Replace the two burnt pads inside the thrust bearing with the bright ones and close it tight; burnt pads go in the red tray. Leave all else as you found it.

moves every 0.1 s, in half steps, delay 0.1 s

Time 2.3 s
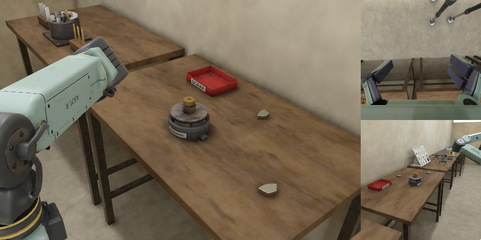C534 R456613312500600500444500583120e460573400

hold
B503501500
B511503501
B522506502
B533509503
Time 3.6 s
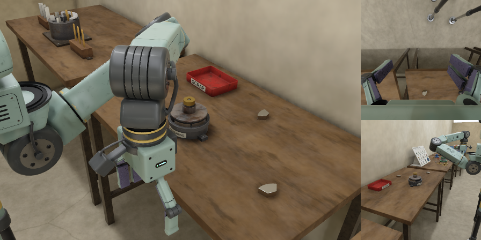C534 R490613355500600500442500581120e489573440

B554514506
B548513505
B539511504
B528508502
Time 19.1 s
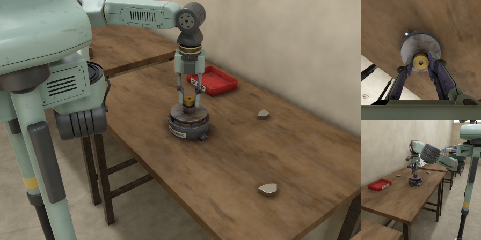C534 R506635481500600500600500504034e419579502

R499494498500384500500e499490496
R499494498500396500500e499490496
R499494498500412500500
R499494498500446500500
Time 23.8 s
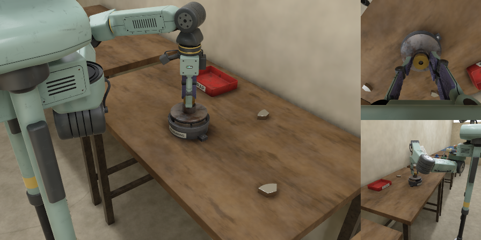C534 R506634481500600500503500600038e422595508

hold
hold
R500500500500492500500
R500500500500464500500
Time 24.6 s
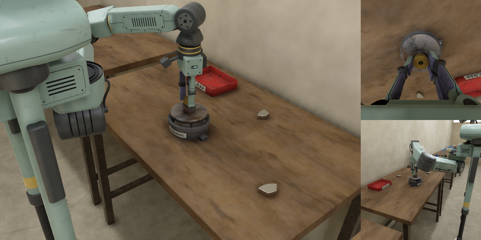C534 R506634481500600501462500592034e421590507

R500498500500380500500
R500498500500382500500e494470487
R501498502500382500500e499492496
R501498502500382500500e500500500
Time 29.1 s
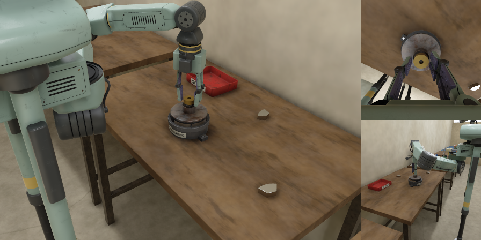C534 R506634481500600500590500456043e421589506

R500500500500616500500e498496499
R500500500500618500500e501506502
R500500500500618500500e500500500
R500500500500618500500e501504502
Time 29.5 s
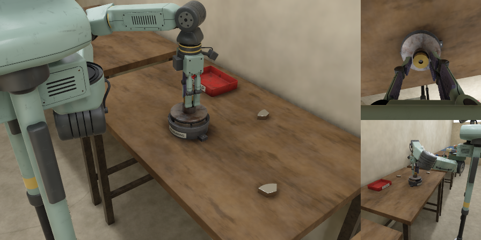C534 R506634481500600500526500403043e421589506

R500500500500618500500e502498499
R500502500500620500500e495494497
R500502500500618500500e500502500
R500500500500618500500e500500500
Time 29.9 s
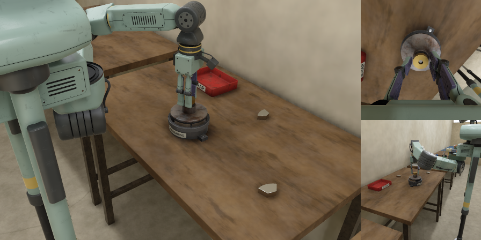C534 R506634481500600500443500418043e421588506

R500500500500616500500e502506501
R500500500500616500500e499496498
R500500500500616500500e502504501
R500500500500618500500e499494498
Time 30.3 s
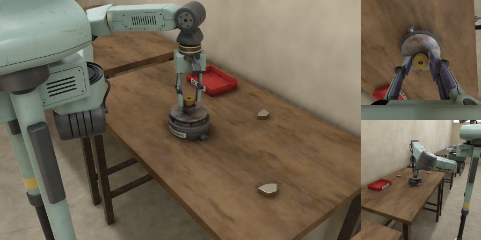C534 R506634481500600500401500490043e421589506

R500502500500616500500e502506501
R500500500500618500500e500500500
R500500500500620500500e500498500
R500500500500618500500e500498500
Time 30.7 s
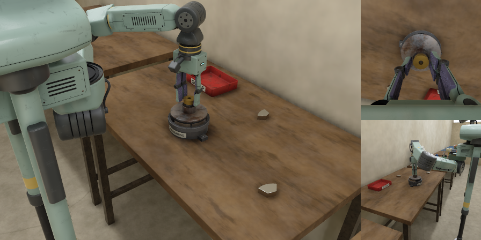C534 R506634481500600500420500560043e421590506

R500502500500610500500
R500500500500594500500
R500500500500570500460
R500500500502536499460
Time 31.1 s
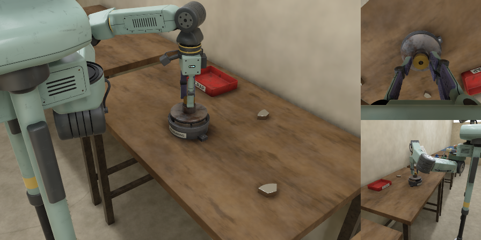C534 R506634481500600499493501600043e422593508

R500500500502510499460
R500500500501500502462
hold
R500500500500500500500
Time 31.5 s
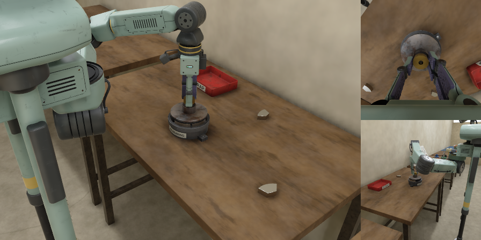C534 R506634481500600500503500600034e423595508

hold
hold
R500500500500486500500e494486495
R500500500500454500500
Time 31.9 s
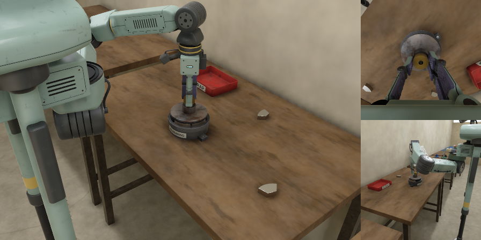C534 R506634481500600500502500600034e423595508

R500500500500422500500
R500500500500400500500
R500498500500388500500
R500498500500384500500e483442478
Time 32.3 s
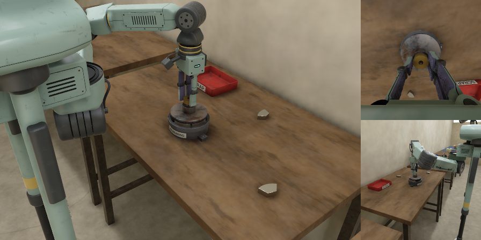C534 R506634481500600500445500584034e421588506

R500498500500382500500e488452481
R500498500500384500500e495478491
R500498500500382500500e500500500
R500498500500384500500e497494497
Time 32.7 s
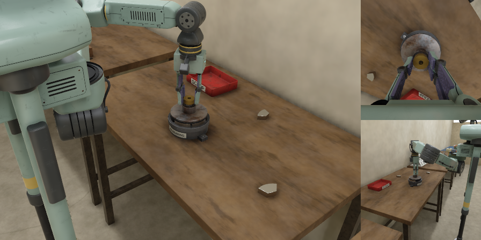C534 R506634481500600500401500512034e419579502

R500498500500384500500e498500501
R500498500500382500500e501508504
R500498500500382500500e498500501
R498498501502382499500e498502501
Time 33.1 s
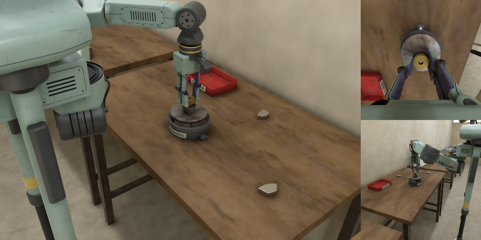C534 R506634481500600500426500433034e419580503

R498498501502384499500e497494497
R498496501500382500500e499498498
R498496501500380500500e499496498
R498496501500384500500e499496498
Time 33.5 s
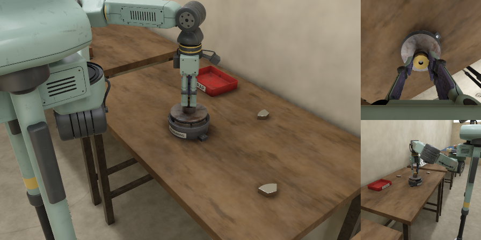C534 R506634481500600500504500400034e419579502

R498496501500384500500e501504502
R498496501500382500500e500500500
R498496501500382500500e499498498
R498496501500380500500e499498498
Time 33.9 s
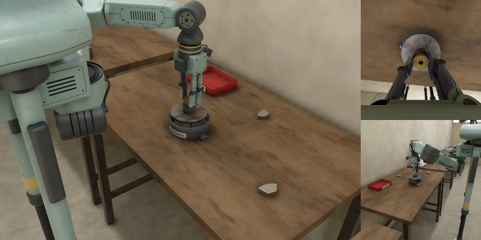C534 R506634481500600500578500437034e419580503

R498496501500382500500e499498498
R498496501500382500500e501504502
R498496499500382500500e501504502
R498494499500380500500e499496498
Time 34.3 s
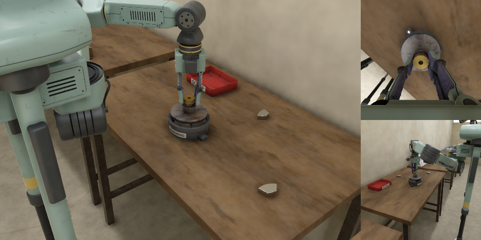C534 R506634481500600500598500517034e419580503

R499494498500386500500
R500494500500404500500e494460481
R500494500500430500500
R500494500500464500500
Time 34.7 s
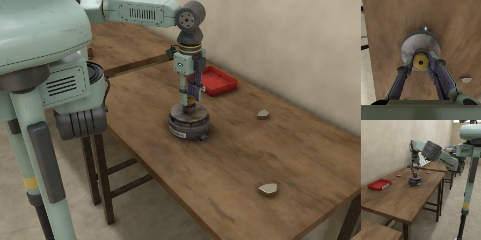C534 R506634481500600500559500581034e418576501

hold
hold
R500500500
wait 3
R500500500500500500510
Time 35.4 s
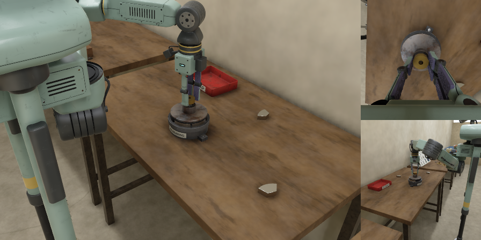C534 R506634481500600500552500586034e418573499

R500500500500500500509
hold
hold
hold
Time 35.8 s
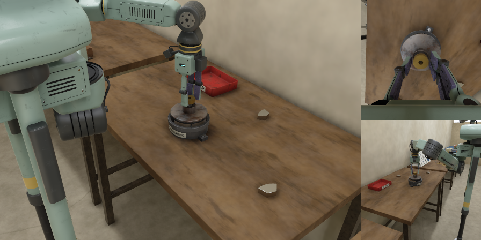C534 R506634481500600500552500586043e418573499

R500498500500524500500
R500496500500556500500
R500496500500586500500
R500500500500608500500e512556526
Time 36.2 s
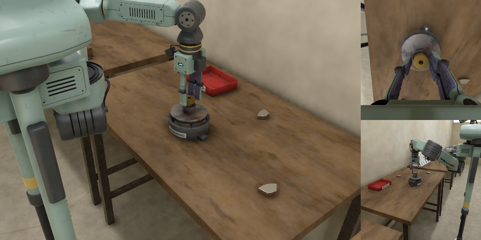C534 R506633481500600500567500574043e418576501

R500502500500618500500
R499502498500618500500
R500500500502618501500e510528512
R500500500502620501500e508514506
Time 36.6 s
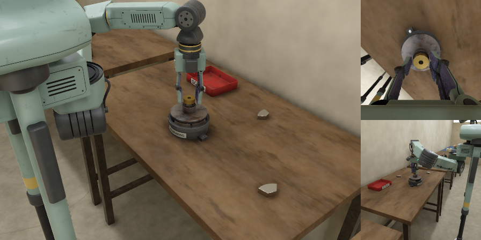C534 R506633481500600500600500502043e420587506

R500500500500620500500e500500500
R500502500498620501500e498500501
R500502500500618500500e499496498
R500502500500620500500e499496498
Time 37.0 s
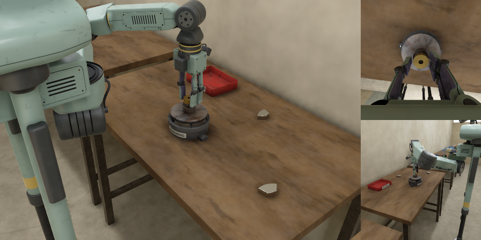C534 R506633481500600500565500424043e421589506

R500500500500620500500e500502500
R501498502500620500500e499494498
R500500500500618500500e505508503
R500500500500616500500e498500501
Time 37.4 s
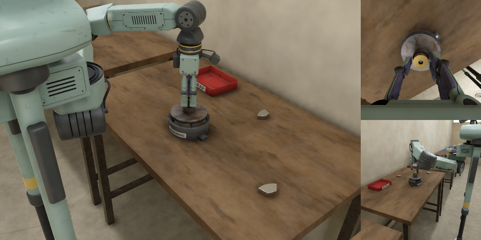C534 R506634481500600500482500402043e421588506

R500502500500608500500
R500500500500592500460e498494499
R500502500500562500460e494482493
R500500500500526500460
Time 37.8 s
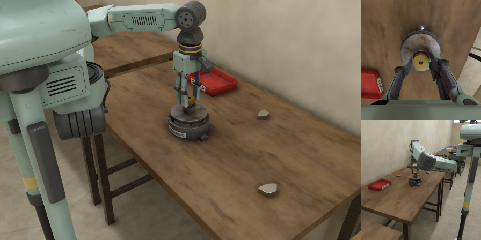C534 R506634481500600500418500442042e421589506

R500500500500506500463
hold
hold
R500500500500498500500
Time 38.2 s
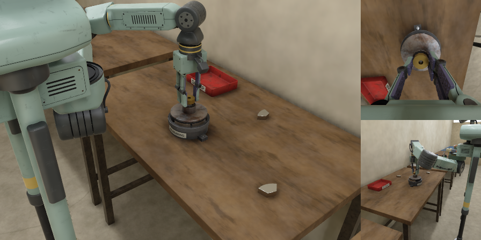C534 R506634481500600500412500452034e421587506

R500498500500476500500
R500498500500442500500
R500498500500412500500
R500498500500392500500
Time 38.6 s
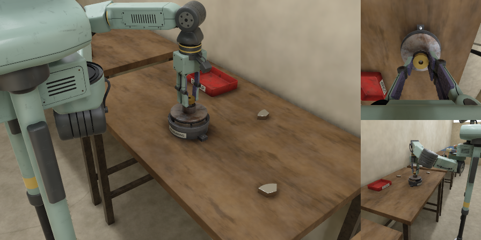C534 R506634481500600500423500436034e420585505

R500498500500382500500e495474489
R500498500500378500500e501504502
R500498500500380500500e500502500
R500496500500380500500e499498498
